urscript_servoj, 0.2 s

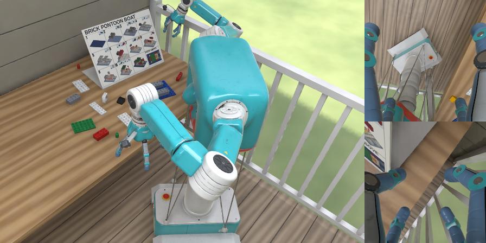R joints -43 54 65 104 -100 90 -63, 165 -704 153, 39 -7 -92, -76 -59 -28, 64, tips 0 -39 123, 38 0 123, 0 39 123, -39 0 123. L joints 87 92 -57 127 -64 99 72, 332 329 302, 0 0 -100, 97 24 0, 126, tips 0 73 123, 73 0 123, 0 -73 123, -73 0 123. Torso joints 392. Base. Camera 349 1073 1134, -13 -72 -68, -99 9 10
servoj([-0.7508, 0.9379, 1.1384, 1.8234, -1.7372, 1.5659, -1.1042]) # right
rq_move(126) # right
set_thumb([0.000, -0.039, 0.123]) # right
set_index([0.038, 0.000, 0.123]) # right
set_middle([0.000, 0.039, 0.123]) # right
set_ring([-0.039, 0.000, 0.123]) # right
servoj([1.5239, 1.6071, -0.9946, 2.2081, -1.1127, 1.7207, 1.2603]) # left
rq_move(0) # left
set_thumb([0.000, 0.073, 0.123]) # left
set_index([0.073, 0.000, 0.123]) # left
set_middle([0.000, -0.073, 0.123]) # left
set_ring([-0.073, 0.000, 0.123]) # left
set_torso([0.392])
set_base([0.000, 0.000, 0.0000])

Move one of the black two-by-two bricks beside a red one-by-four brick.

servoj([-0.6719, 0.9546, 1.0730, 1.6812, -1.7617, 1.4768, -1.2038]) # right
rq_move(125) # right
set_index([0.039, 0.000, 0.123]) # right
set_base([0.000, 0.000, -0.0002])
